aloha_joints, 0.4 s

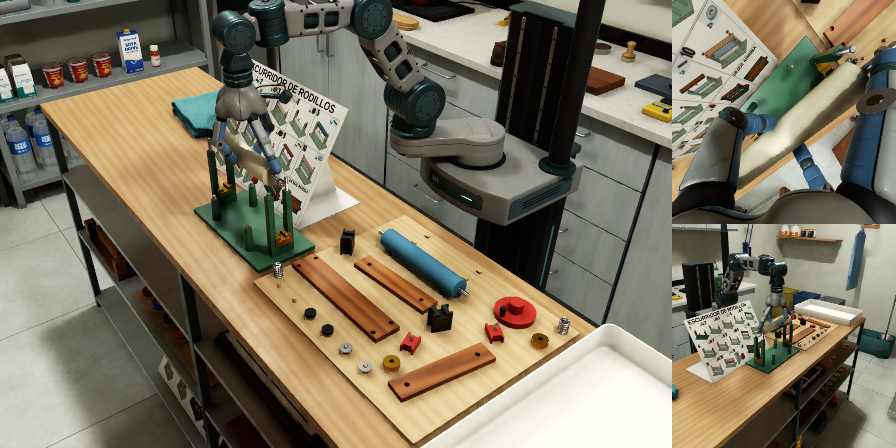R joints 30 -22 25 71 0 83 -9, 632 -142 206, 0 0 -100, 100 2 0, 37, tips 0 -27 156, 126 0 136, 0 30 158, -122 0 140. Torso joints 593. Base. Camera 1209 986 875, -48 -67 -56, -81 59 0
[0.522, -0.384, 0.441, 1.247, 0.002, 1.457, -0.155, 0.23, 0.000, -0.027, 0.156, 0.126, 0.000, 0.136, 0.000, 0.030, 0.158, -0.122, 0.000, 0.140, 0.593, 0.000, 0.000, 0.000]

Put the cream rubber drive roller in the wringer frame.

[0.552, -0.428, 0.454, 1.441, 0.014, 1.243, -0.153, 0.14, 0.000, -0.006, 0.146, 0.126, 0.000, 0.136, 0.000, 0.000, 0.143, -0.115, 0.000, 0.145, 0.593, 0.000, 0.000, 0.000]
